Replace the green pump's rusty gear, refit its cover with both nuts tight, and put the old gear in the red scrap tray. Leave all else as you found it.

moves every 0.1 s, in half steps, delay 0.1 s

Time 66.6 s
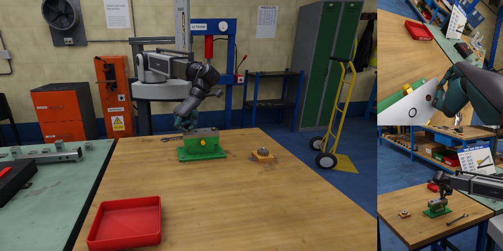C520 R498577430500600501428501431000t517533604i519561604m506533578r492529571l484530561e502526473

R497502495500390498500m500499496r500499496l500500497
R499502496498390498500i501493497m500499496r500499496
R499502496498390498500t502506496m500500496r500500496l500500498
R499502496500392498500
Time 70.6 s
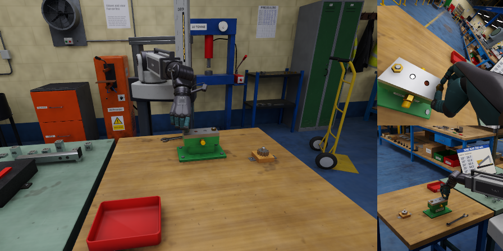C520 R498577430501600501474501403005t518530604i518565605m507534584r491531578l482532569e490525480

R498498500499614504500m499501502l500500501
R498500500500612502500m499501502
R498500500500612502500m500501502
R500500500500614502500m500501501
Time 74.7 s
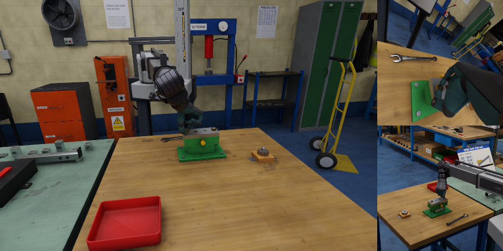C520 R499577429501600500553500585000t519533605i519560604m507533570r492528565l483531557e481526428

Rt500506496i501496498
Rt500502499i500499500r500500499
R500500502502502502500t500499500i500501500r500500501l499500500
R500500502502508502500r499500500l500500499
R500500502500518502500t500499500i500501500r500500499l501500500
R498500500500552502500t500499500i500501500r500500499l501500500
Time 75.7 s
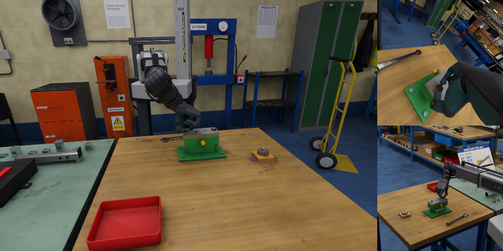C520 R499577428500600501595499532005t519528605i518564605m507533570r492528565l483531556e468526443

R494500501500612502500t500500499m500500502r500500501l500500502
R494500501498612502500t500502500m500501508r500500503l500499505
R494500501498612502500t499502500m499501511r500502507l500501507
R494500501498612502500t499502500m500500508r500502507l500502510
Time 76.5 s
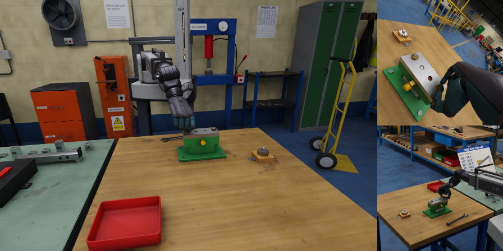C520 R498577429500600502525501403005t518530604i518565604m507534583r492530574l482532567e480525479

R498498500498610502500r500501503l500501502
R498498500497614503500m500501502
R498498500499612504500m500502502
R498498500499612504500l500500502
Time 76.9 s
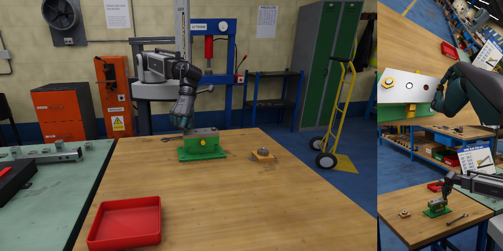C520 R498577430502600501448502415005t518530604i518565605m506535585r491532578l482533569e499526476

R498498500499612504500
R500498500499614504500l500500501
R500500500502612502500
R498498498502576502500
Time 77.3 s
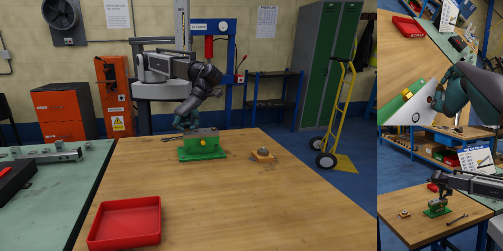C520 R498577430501600500402501480006t518530604i518565605m506536586r491532578l482533570e512526459

R497496497501532504500
hold
hold
R498500498500500500500t500501500
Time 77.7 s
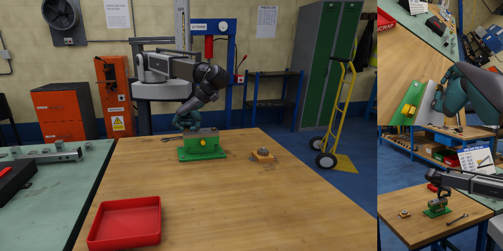C520 R498577430500600500400500504006t518530604i518565605m506536586r491532578l482533570e513526455

Rt500505500i501496500
hold
Ri501496500
R498500500500498500500t500498500i499500500
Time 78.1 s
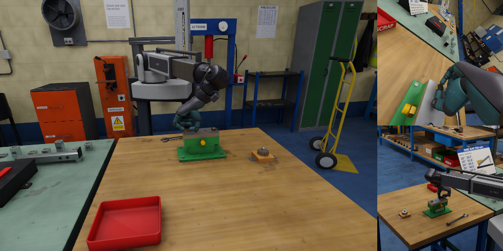C520 R498577430500600500400500504002t518533605i519562605m506536587r491532578l482533570e513526454

R496500499500496500500t500501498i500497498m500500499r500499499l501500500
R496500499500492500500t500504497i500495497m500498496r500499496l501499497
R498500500500482500500t500506497i501494497m500498496l502499496
R496500499500448498500m500498496r500499496
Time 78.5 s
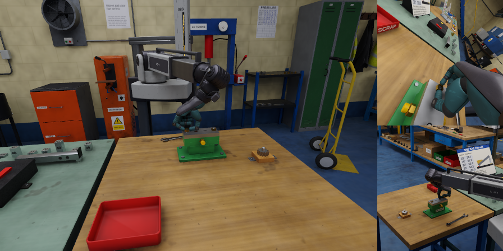C520 R498577430500600500400500496000t518533604i518561604m506535584r492531576l482532567e513526456

R495500497500410498500t500507497i501493497m500498496r500499496l502500496
R495498497500394500500m500499496r500499496l501499496
R497500497500390500500t501506497m500499496r500499496l501499496
R497500495498388498500m500499496r500499496l501499496
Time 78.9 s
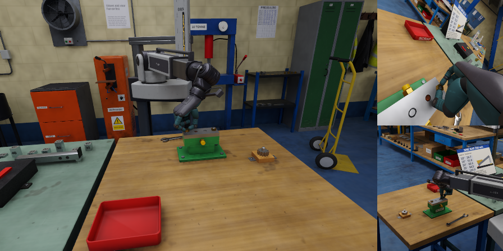C520 R498577430500600501428501431000t517533604i518561604m506533579r492530572l483531562e503526473

R497500495498388498500m500499496r500499496l501500496
R499502496498390498500m500499496r500499496
R499502496498388498500m500499496r500499496l500500498
R499500496498392498500m500500496r500500496l500500498
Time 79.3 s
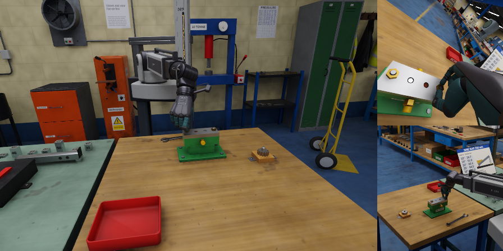C520 R498577429500600501503501400000t517534604i518561604m507532574r492528568l484531558e484525479

R501500496498396498500
R501502496500392498500
R503502497500390498500m500500498r500500497
R502502498500390498500
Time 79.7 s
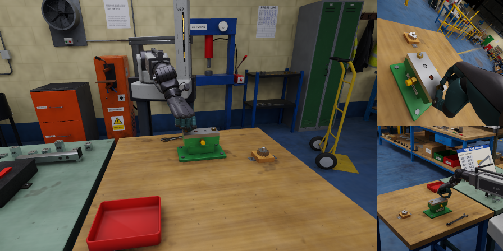C520 R498577429499600500573501431000t517534604i518561604m507532571r492528565l483531556e469526469

R504502499500388498500
R504502499502386498500
R504500501502386498500
R504502501502388498500
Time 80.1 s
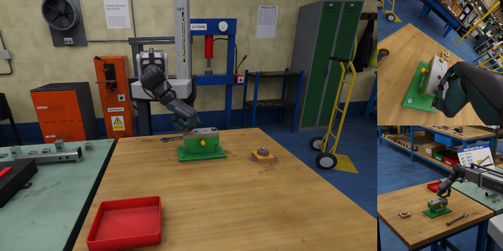C520 R498577428500600499600500507000t517533604i519561604m507532570r492528564l483531556e466526448

R503502503502390500500
R503502503502388500500
R503500505504394501500
R502500502503430503500
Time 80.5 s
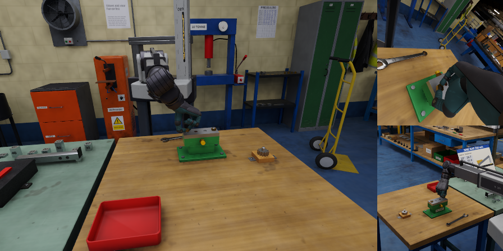C520 R499577429501600499564500577000t518533604i519561604m507532570r492528564l483531556e478526430

R502500502503472503500
R500500502502494502500
hold
hold
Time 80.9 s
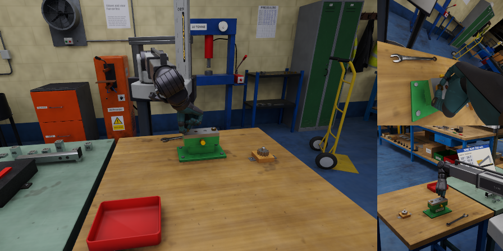C520 R499577429501600500554500584000t518533605i519560604m507532570r492528564l483531556e481526428

Rt500505497i501495498
R499502504502504502500t500502499i500498499r500500499
R500502502502508502500t500499500i500501500r499500500
R500502502502520502500r499500500
R498502502500556502500t500499500i500501500r500500499
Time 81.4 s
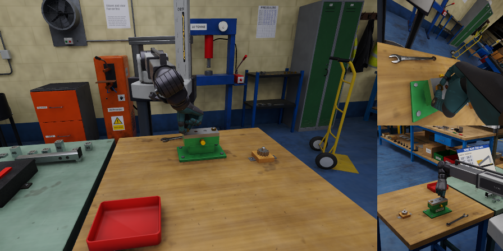C520 R499577429500600500560500580000t518532605i518562604m507532570r492528565l483531556e479526429

R496500501500590502500t500499500i500501500r500500499
R496498501500608500500t500497500i499503501
R496500501500612500500t501497499
R496500501500612500500t501497499i500502500
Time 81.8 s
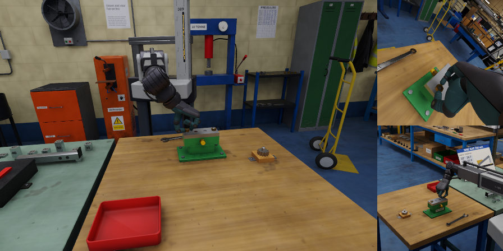C520 R499577428500600500598500520004t518529605i518564605m507532570r492528565l483531556e468526444

R494500501500612502500
R493498503498612502500
R495498503498612502500t500502500m500501508r500500503l500499504
R495500503498612502500t499502500m500502509r500503507l499500508
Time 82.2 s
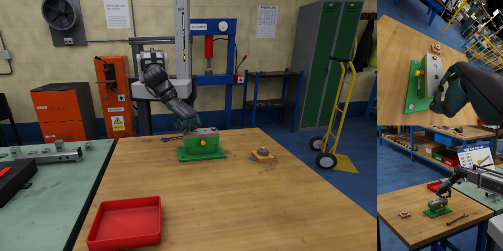C520 R498577428500600501581501441006t519528604i518565605m507532571r492528566l483530557e468526466

R496500501498610502500t499502500m500502509r500502508
R496498501498610502500m500501503l500502509
R498498502498608502500m500501503r499501506
R498498502498610502500m500501503r499501503l500501503
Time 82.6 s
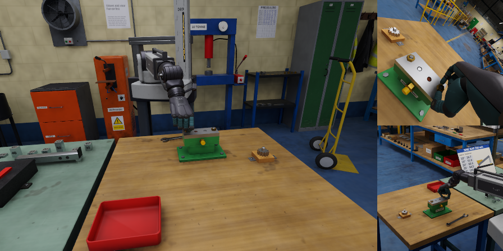C520 R498577429501600502514502401005t518530604i518565605m507534579r492530575l482531567e481525479

R498498502497610503500r499501503l500501502
R498498500497612503500m500501503l500501502
R498498500497612503500m500501503r500500501l500501502
R498498500499612504500m500501503l500500502
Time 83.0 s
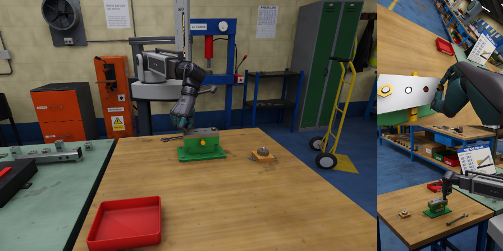C520 R498577430502600501437501422006t518530604i518565605m507535583r491531578l482532569e499526475

R498498500499612504500m500501503l500500502
R500498500500612502500
R500496500500606502500
R500496498502570502500
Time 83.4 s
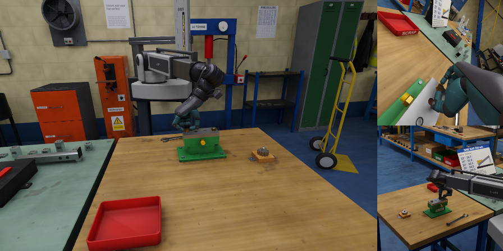C520 R498577430502600499400502491006t518530604i518565605m507536586r491531579l482532570e512526458

R498496498502528502500
R498498500502508502500
hold
hold
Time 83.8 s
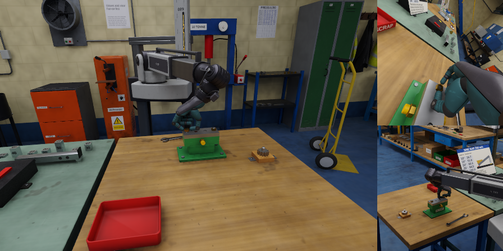C520 R498577430500600500400500505006t518530604i518565605m507536586r491531579l482532570e513526454

Rt500501500i500499500
R496500499500498500500t500505500i500496500
Ri500495500
Rt500503500i500495499
R498500498500498500500t500500499i500499499
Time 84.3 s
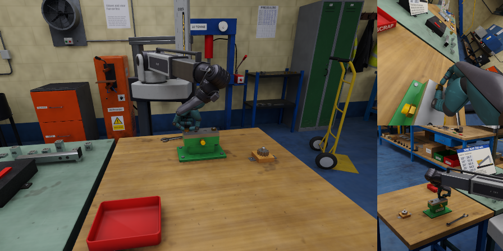C520 R498577430500600500400500504002t517532605i518562605m507536586r491531579l482532570e513526455

Rt500502498i500497498m500500499r500499498l501500499
R498500500500492500500t500505497i501495497m500498496r500499496l501499497
R496498499500482500500t500506497i501494496l502499496
R497498497500446498500t501506497i502493496m500498496r500499496l502499496
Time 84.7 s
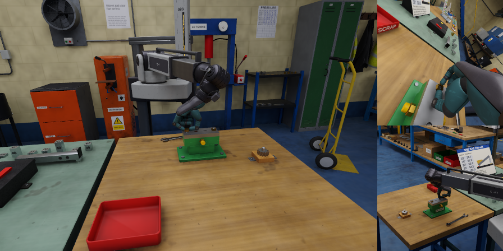C520 R498577430500600500400500497001t517533604i518562604m507535583r491531576l482531567e513526456

R495500497500410498500m500498496r500499496l502500496
R495500497500394500500i501493497m500498496r500499496l501499496
R497500497498390500500m500499496r500499496l501499496
R497500495498388500500m500499496r500499496l501499496
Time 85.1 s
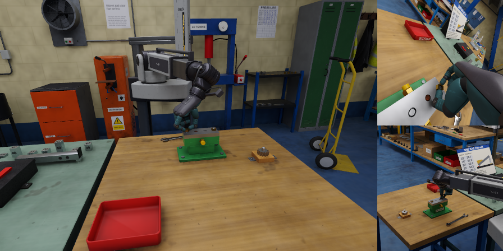C520 R498577430500600501428501431000t517533604i518562604m507533579r491529572l484530562e502526473

R497500495500388498500t501506497m500499496r500499496
R499500496500390498500m500499496r500499496l500501498
R499500496498390498500m500499496r500499496
R499502496498392498500
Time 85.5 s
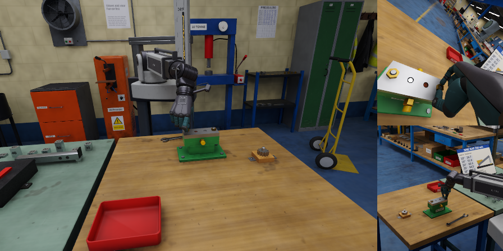C520 R498577429500600501502501400000t517534604i518562605m507532574r492528568l484530558e484525480

R501502496498394498500m500500497r500500496l500501499
R501500496500392498500
R501500496500392498500
R503502497500390498500
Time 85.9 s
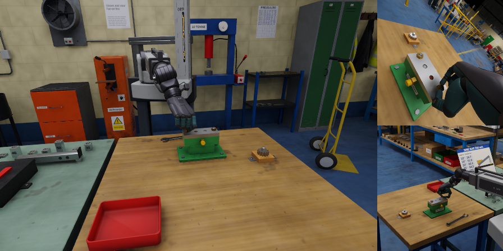C520 R498577429500600500573501431000t517533604i518561604m507532571r492528565l483531557e469525469

R504502499500388498500
R504502499502386498500
R504502501502388498500
R504500501502388498500
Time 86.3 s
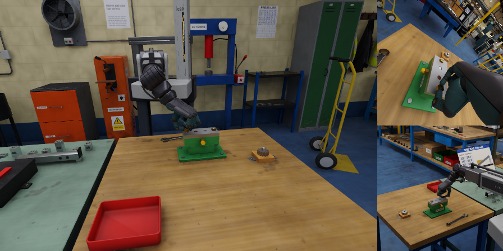C520 R498576428500600499600500507000t518533604i518561604m507532571r492528565l483531557e466526448

R504500501504388501500
R503502503503388503500
R503500505504394501500
R502500502504430501500
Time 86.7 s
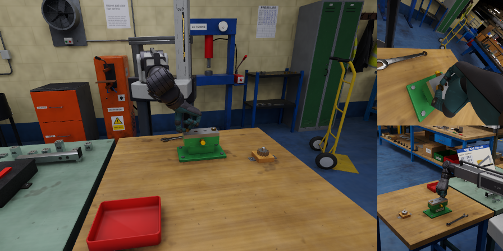C520 R499576429501600499564500577000t518533604i518561604m507532571r492528565l483531557e478526430

R502500502503472503500
hold
hold
Rt500503498i501497498
R500500502502502500500t500501500i500499500r500500499
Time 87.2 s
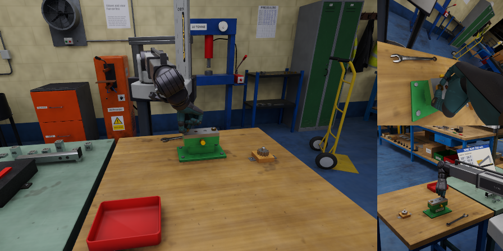C520 R499576429501600500554500584000t519533604i519561604m507532571r492528565l483531557e481526428

R500500502502508500500t500499500i500501500r500500501
R500502502502520502500r499500500
R498502502502548502500t500499500i500501500r500500499
R496500501502576502500t500498500i500502500r500500499
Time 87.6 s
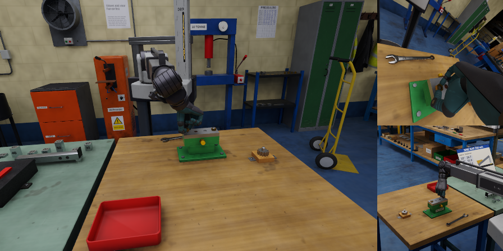C520 R499577428501600500568499573000t519532605i518562604m507532571r491528566l483531557e477526430

R496500501500592502500t500497500i499503501
R496500501500596502500t500497500
R496498501500594500500t500497499
R496498501500596500500
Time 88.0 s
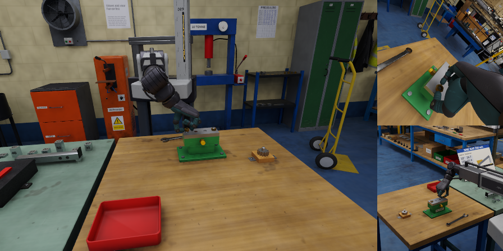C520 R499577428500600500599500514005t518528605i518565605m507532571r492528566l483531557e467526445

R495500503500596500500t500501500m500501504r500500502l500500502
R495500503500596502500t500502500m500502509r500502505l500499505
R494500501500596502500t499503500m499503512r500501505l499500509
R494500501500592500500m500501507l499500505
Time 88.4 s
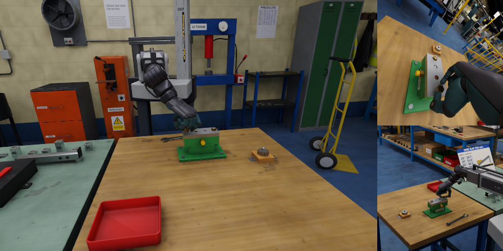C520 R498577428500600501584500446005t518529604i518565606m507533579r492529570l483530562e467525464

R497500503498578500500m500501504r500501503l500500503
R498500502498562502500m500501503r500501503l500501502
R498500502500540502500
R498500500500524500500m500501503r500501503l500501502
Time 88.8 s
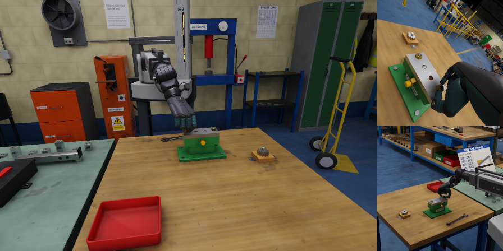C520 R498576429500600500551500414005t518530604i518565606m507534584r492530574l482531565e473525475

R498500500500512500500m500501502r499501503l500501505
Rm500501502r499501503l500501505
Rm499501502l500501502
Rl500500502
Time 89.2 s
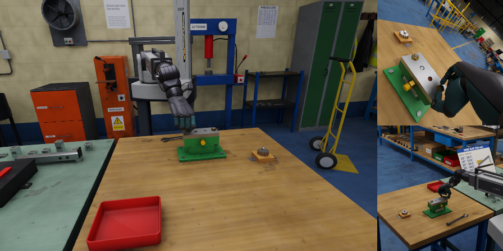C520 R498577429500600500546500411005t517530604i518565606m506536587r491531578l482532570e474525476

Rm500501501
Rm500501500
Rt500502500i500498499
Rt500505500i501495499
Ri501495499
Rt500499500i501495499
Rt500500499i500499499
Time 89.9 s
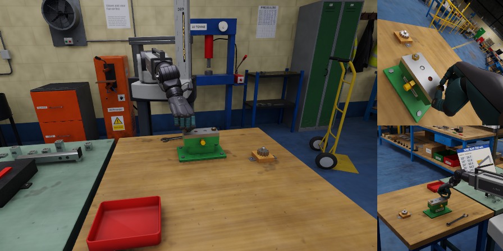C520 R498577429500600500547500411002t517532604i519561605m506536586r491531578l482532570e474525476

Rt500503498i500496498m500499497r501499496l501500498
Rm500498496l502499496
R498500500500492500500t501505498i501496498m500498496r500499496
R498500498500480500500m500498496r500499496l502499496
R498500498500454500500i501495498m500498496r500499496l501499496
R498500498500428500500t500504498m500499496r500499496
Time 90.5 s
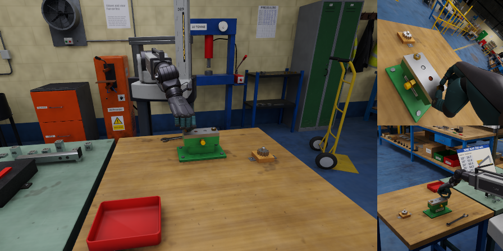C520 R498577429500600500556500417000t518533604i519561605m506534581r492530574l483531565e471525473

R500500498500416498500m500499496r500499496l501500497
R500500498502414498500m501499496r500499496
R500500498502414498500m501499496r500499496
R502502498502412498500m500500497r500499496l500501499
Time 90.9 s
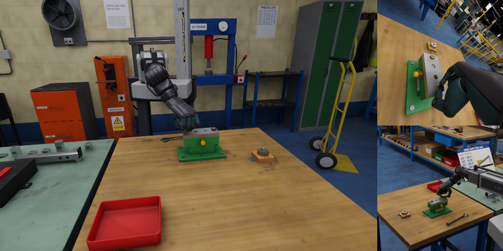C520 R498576429500600500594500465000t518533604i519561605m507532576r492529570l484530561e466525457

R502502498502414498500
R502500498502412500500m500500498r500500497l500501499
R502500498500412500500
R502500500502416500500
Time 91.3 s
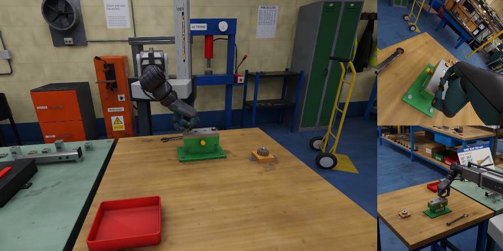C520 R499576429500600499596500529000t518533605i519561605m507533573r492528567l483531559e469526440

R502500500502440500500
R502498500502464500500r500501498
R502494500502480500500
R500492500502488500500
